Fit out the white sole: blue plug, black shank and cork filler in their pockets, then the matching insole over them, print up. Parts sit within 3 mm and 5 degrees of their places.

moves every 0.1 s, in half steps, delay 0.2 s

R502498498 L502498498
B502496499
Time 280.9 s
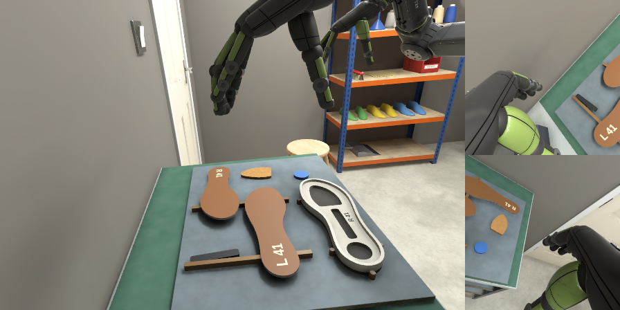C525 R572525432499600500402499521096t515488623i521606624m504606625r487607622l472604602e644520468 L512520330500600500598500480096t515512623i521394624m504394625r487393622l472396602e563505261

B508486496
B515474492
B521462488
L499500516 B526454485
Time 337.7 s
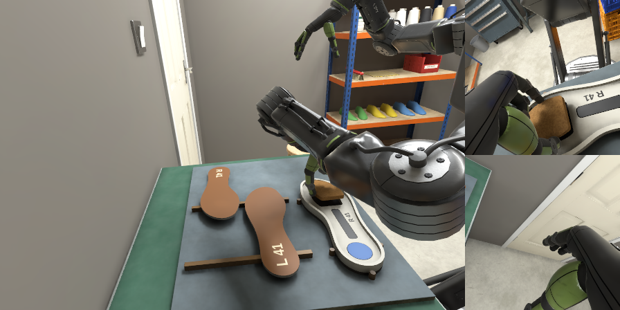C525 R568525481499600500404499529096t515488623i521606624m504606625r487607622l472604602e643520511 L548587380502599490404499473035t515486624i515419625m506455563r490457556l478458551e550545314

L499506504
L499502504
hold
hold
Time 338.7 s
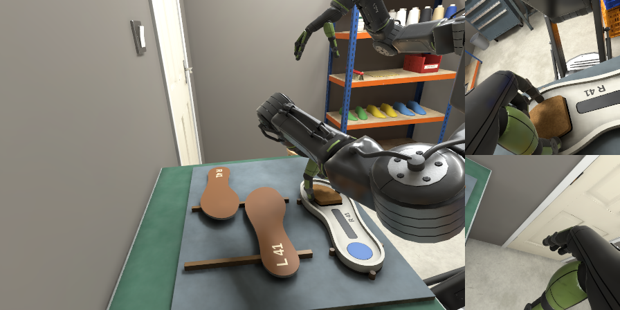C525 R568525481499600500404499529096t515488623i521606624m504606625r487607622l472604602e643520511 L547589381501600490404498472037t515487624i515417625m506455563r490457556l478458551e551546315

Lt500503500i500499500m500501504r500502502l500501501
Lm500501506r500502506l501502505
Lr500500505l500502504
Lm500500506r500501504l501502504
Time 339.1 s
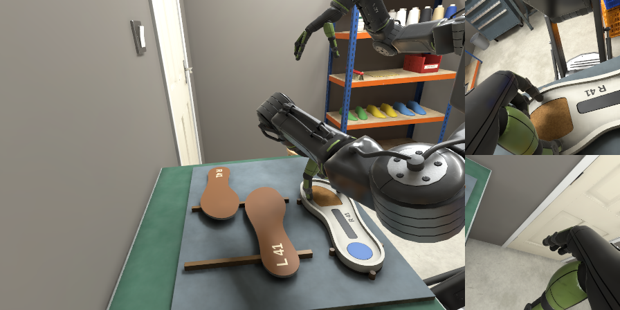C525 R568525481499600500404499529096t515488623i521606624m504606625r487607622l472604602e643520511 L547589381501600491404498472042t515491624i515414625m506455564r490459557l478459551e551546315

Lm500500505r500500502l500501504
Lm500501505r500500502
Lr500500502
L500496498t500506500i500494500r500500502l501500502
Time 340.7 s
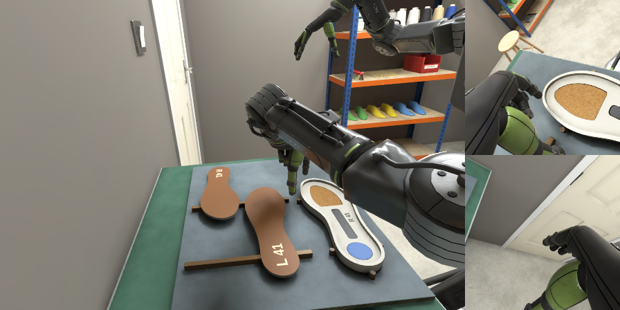C525 R568525481499600500404499529096t515488623i521606624m504606625r487607622l472604602e643520511 L532581384505600496454499411053t515500625i515407625m506457574r490459566l479461560e553544304

L458498506502444502500
L458496508502444502500
L458498508502444502500
L458498508502444502500
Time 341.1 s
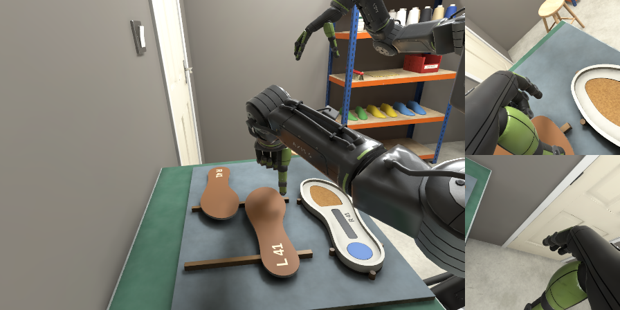C525 R568525481499600500404499529096t515488623i521606624m504606625r487607622l472604602e643520511 L522581386505600499494499400053t515499625i515407625m506457574r490459566l479461560e554544300

L458498508500446502500
L458498508500446502500
L460498508499444504500
L460498508499444504500
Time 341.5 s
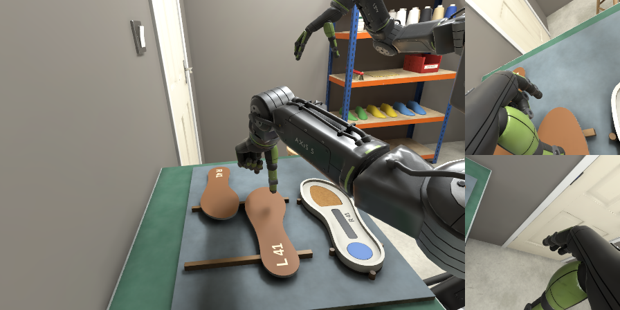C525 R568525481499600500404499529096t515488623i521606624m504606625r487607622l472604602e643520511 L512581388504600501536499407053t515499625i515407625m506457574r490459566l479461560e554544300

L460498508500444502500
L458498508500444502500
L458498508500444502500
L460498508500444502500
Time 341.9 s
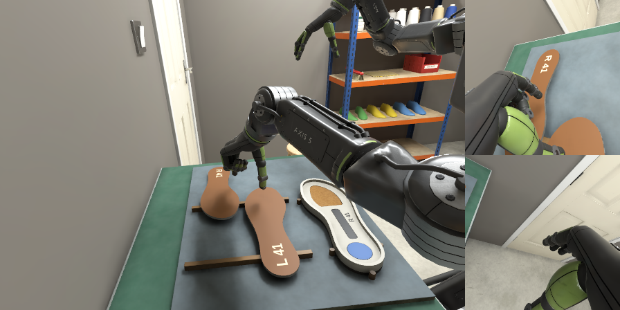C525 R568525481499600500404499529096t515488623i521606624m504606625r487607622l472604602e643520511 L503581390501600501571500430053t515499625i515407625m506457574r490459566l479461560e553545304

L460500508500444502500e488498549
L462504507500444502500e487496556
L466508505497444504500
L470510506497446504500
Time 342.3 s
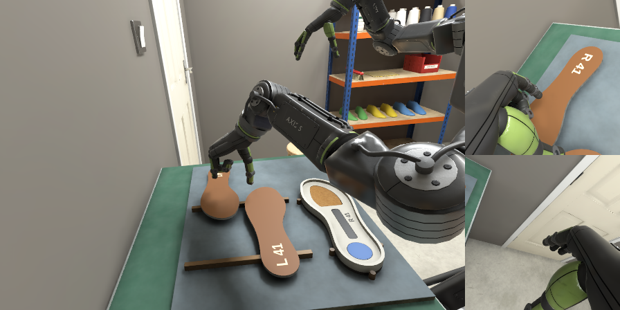C525 R568525481499600500404499529096t515488623i521606624m504606625r487607622l472604602e643520511 L493581392500600501594501466053t515499625i515407625m506457574r490459566l479461560e551545314

L481512504500456502500
L490514500500470500500
L496508497500484500500
hold
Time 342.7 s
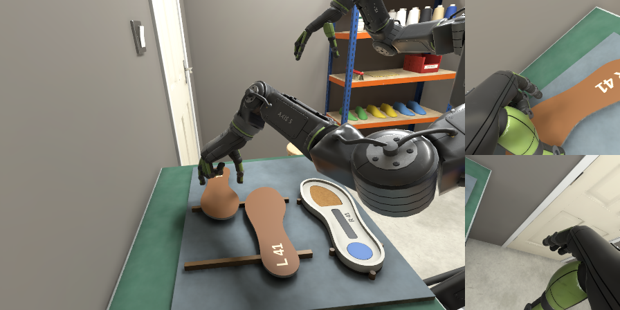C525 R568525481499600500404499529096t515488623i521606624m504606625r487607622l472604602e643520511 L487584394498600500600502501053t515499625i515407625m506457574r490459566l479461560e550546326

L503498496
hold
L500500500
L493504513
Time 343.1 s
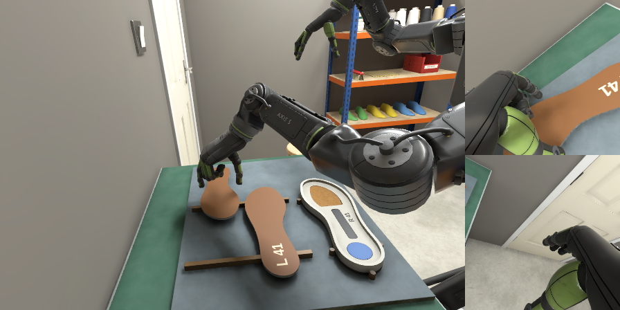C525 R568525481499600500404499529096t515488623i521606624m504606625r487607622l472604602e643520511 L487585394498600500600502506053t515499625i515407625m506457574r490459566l479461560e550546328

L489510524
L489520524
L493528515
L497526504
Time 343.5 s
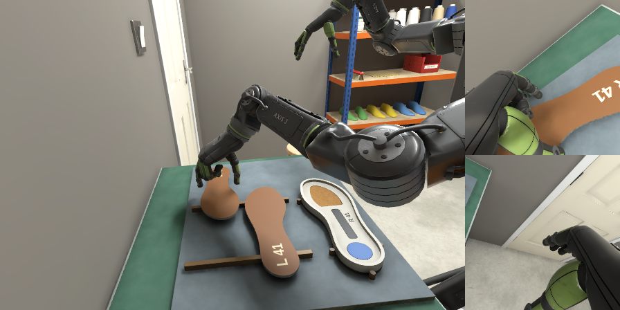C525 R568525481499600500404499529096t515488623i521606624m504606625r487607622l472604602e643520511 L485587397498600500600502505053t515499625i515407625m506457574r490459566l479461560e550546331

L500518498
L500508498
hold
hold
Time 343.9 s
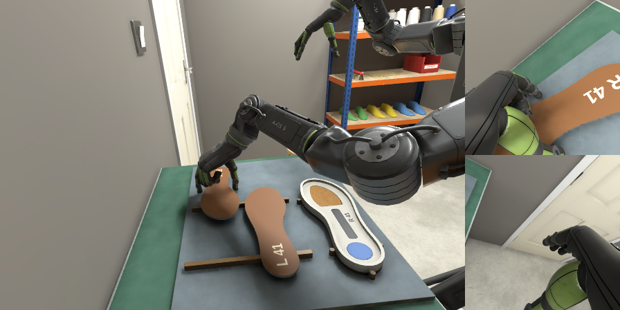C525 R568525481499600500404499529096t515488623i521606624m504606625r487607622l472604602e643520511 L484592399498600500600502505053t515499625i515407625m506457574r490459566l479461560e551548334

hold
Lt500496500i500505500
hold
Lt500496500i500505500
Lt500496500i500505500
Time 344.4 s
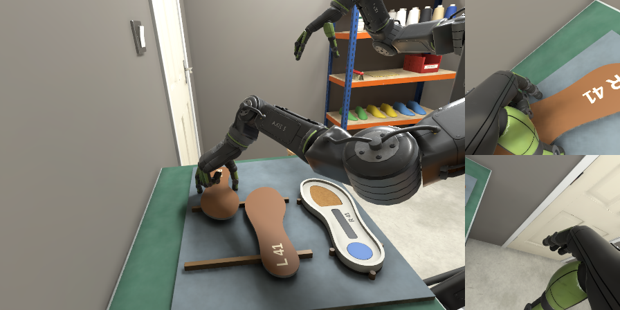C525 R568525481499600500404499529096t515488623i521606624m504606625r487607622l472604602e643520511 L484593399498600500600502505050t515498625i515410625m506457574r490459566l479461560e551548335

Lt500496500i500505500
Lt500496500i500505500
Lt500496500i500505500
Lt500496500i500505500
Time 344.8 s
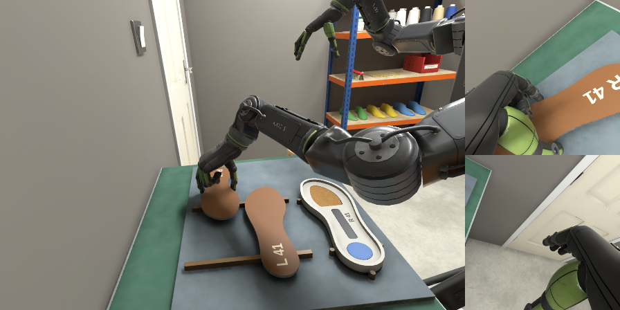C525 R568525481499600500404499529096t515488623i521606624m504606625r487607622l472604602e643520511 L484593399498600500600502505042t515493624i515416625m506457574r490459566l479461560e551548335

Lt500485499i501515499m500500497r500500498l500500498
Lt501475498i502524497r500500497l500500497
Lt501473497i502526496m500500497l501500497
Lt501472496i502527495m500500497r500500497l501500497
Lt502472496m500500497r500500497
Lm500500497l500500498
